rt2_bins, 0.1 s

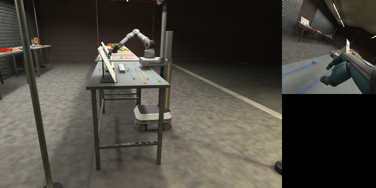R 566 -175 930, 40 -16 -90, 30 -91 29, 14, tips 13 21 105, 13 57 106, 6 37 63. Base. Camera 528 2264 1203, -15 -94 -31, -99 15 2

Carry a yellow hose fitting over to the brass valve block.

0 121 126 126 120 141 139 212 128 128 128 128 128 128 128 128 128 128 128 128
